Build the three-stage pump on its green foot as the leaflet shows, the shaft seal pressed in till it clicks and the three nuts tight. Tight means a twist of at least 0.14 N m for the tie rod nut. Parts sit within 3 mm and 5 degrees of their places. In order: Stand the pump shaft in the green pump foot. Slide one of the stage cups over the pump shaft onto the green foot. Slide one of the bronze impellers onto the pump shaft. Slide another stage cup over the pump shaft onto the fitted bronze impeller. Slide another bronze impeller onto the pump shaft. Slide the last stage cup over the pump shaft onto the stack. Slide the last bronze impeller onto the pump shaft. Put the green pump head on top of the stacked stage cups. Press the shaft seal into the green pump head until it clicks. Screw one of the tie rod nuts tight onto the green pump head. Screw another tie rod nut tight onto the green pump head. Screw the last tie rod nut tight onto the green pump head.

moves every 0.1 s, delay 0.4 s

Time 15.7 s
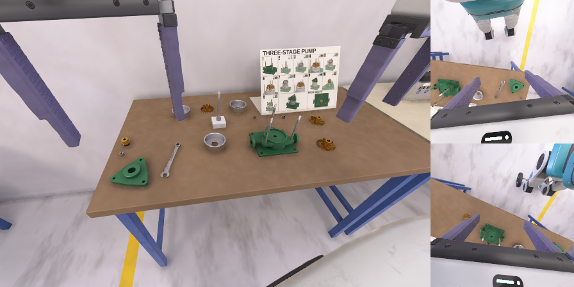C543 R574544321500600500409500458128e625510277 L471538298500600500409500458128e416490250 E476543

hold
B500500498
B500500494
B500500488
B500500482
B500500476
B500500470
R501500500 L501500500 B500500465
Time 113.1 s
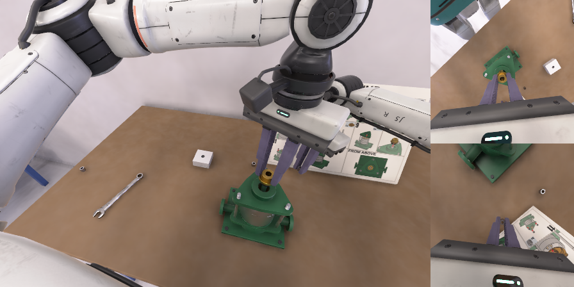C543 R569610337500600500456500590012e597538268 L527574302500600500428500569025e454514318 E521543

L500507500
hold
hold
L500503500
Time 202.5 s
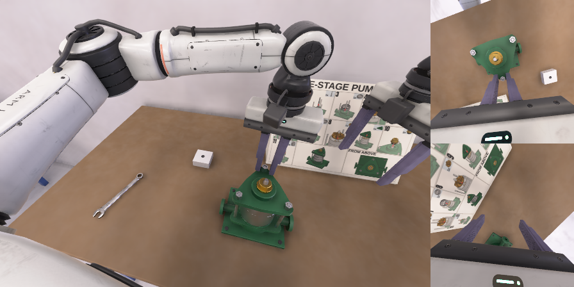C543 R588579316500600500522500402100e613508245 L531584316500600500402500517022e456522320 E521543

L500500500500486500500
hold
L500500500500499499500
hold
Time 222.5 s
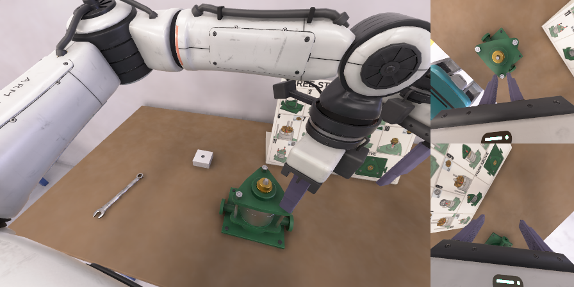C543 R588579316500600500522500402100e613508245 L538581292500600500570500571026e467516315 E521543

hold
hold
hold
hold
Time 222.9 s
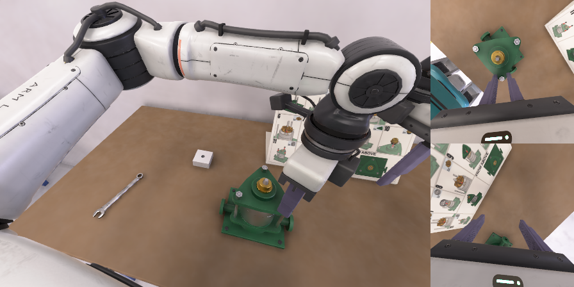C543 R588579316500600500522500402100e613508245 L538585292500600500570500571026e467518316 E521543

L500500501500502500500
L500500501500513500500
L500500501500525500500
L500500501500531500500e499503501
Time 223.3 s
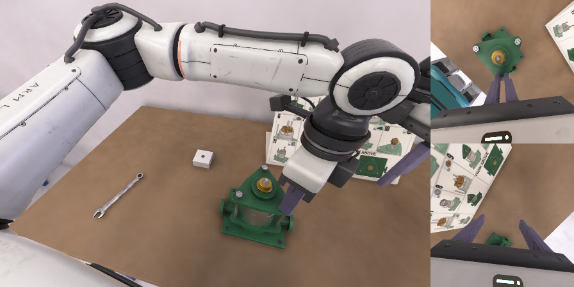C543 R588579316500600500522500402100e613508245 L538585292500600500570500571012e467518316 E521543

L500500501500531500500
L500500501500526500500
L500500501500522500500
L500500501500520500500
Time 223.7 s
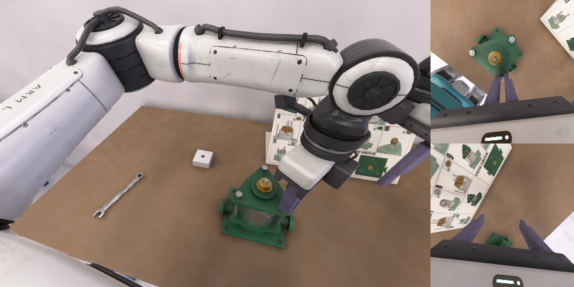C543 R588579316500600500522500402100e613508245 L538585292500600500586500551012e467519316 E521543

L500500501500520500500
L500500501500520500500
L500500500500518500500e500500500
L500500500500512500500
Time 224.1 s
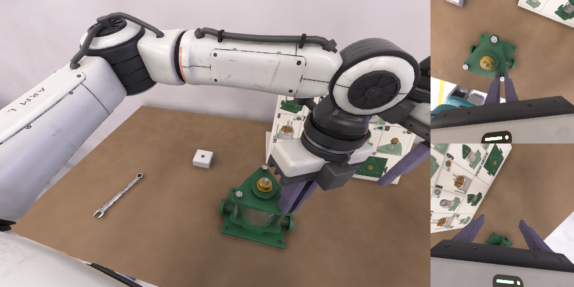C543 R588578316499600500522500402100e613508245 L538585292500600500599500516012e467521317 E521543

hold
hold
hold
hold
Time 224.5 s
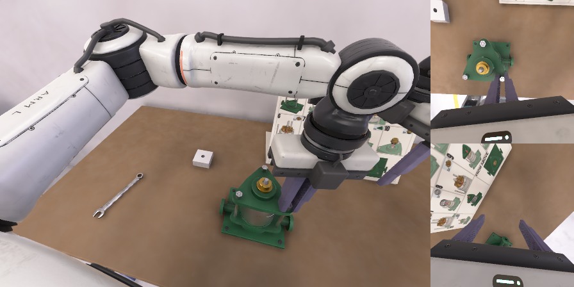C543 R588578316500600500522500402100e613508245 L538585292500600500600500491013e467521317 E521543

hold
L500500499
hold
hold
L499500499500501500515
L499500499500501500510
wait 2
L500492500500500500540
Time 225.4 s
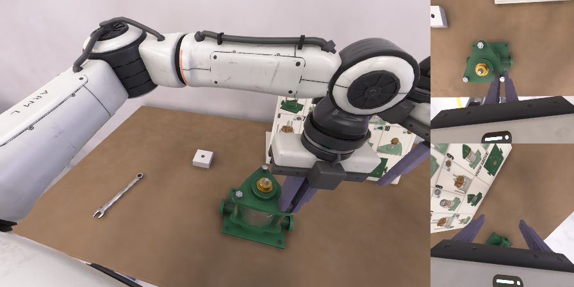C543 R588578316499600500522500402100e612508245 L538585292500600500599500489013e467521317 E521543

L501478500500500500540
L497469507500500500540
L491469519500500500540
L485480531500500500540
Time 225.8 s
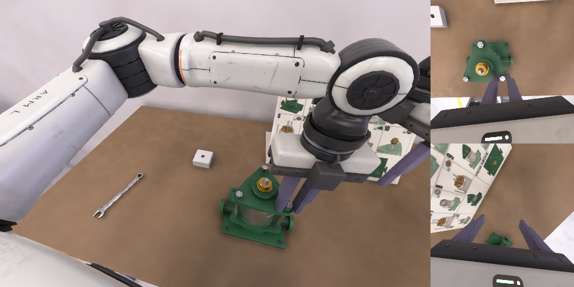C543 R588578316500600500522500402100e613508245 L538584292500600500599500488023e467521317 E521543

L480495541500500500540e474500507
L478505546500500500539e472506508
L478508547e474508507
L478509547
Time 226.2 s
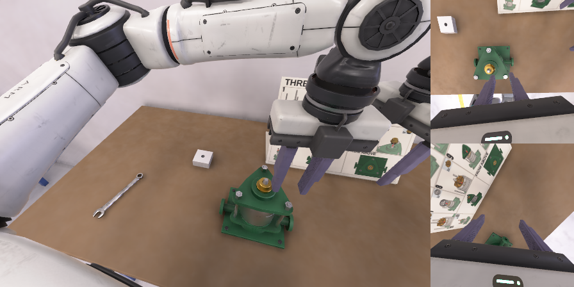C543 R588578316499600500522500402100e613508245 L534572300500600500599500488061e462517317 E521543

L477508546
L478508546
L479508545
L481506539
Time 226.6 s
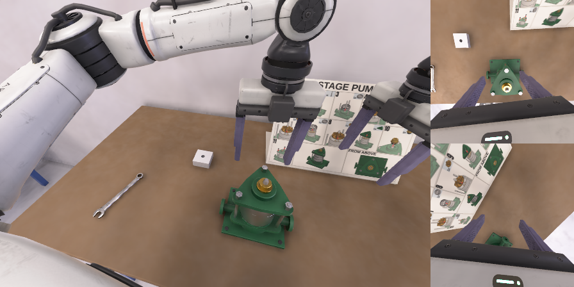C543 R588578316499600500522500402100e613508245 L524575320500600500599499488100e450520320 E521543

L485504530
L491503518
hold
L500500501
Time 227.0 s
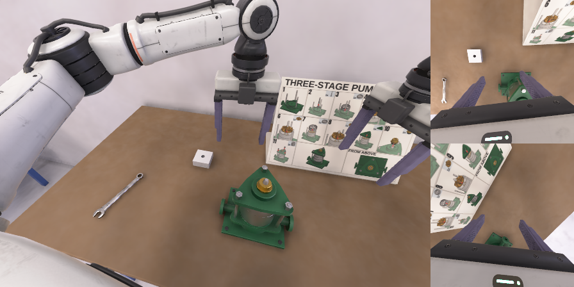C543 R588579316499600500522500402100e613508245 L515578340500600499599500488100e443524321 E521543

hold
hold
hold
hold
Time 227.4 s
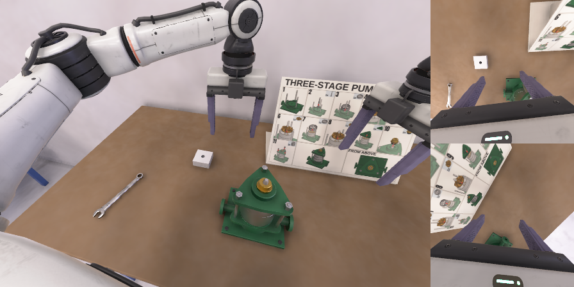C543 R588579316499600500522500402100e613508245 L513579345500600500599500488100e442525322 E521543

L501500501
hold
hold
hold
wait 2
